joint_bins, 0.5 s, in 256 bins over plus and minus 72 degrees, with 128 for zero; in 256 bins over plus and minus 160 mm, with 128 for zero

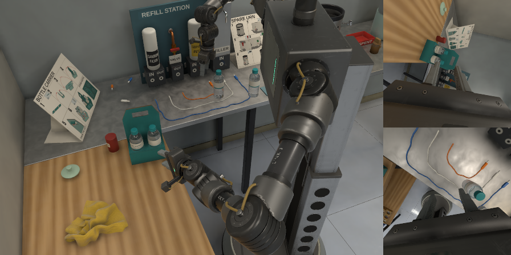R joints 98 79 -122 125 -66 -18 -27, 347 -483 222, 11 -4 -99, -35 -94 0, 56. L joints 61 60 -104 122 11 -16 -29, 502 169 281, 60 -71 -37, 24 -29 93, 36. Torso joints 928. Base. Camera 359 988 1144, 4 -75 -66, -100 0 -5

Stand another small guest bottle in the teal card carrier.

124 155 130 122 133 130 85 129 128 128 128 128 128 128 128 82 128 128 128 128
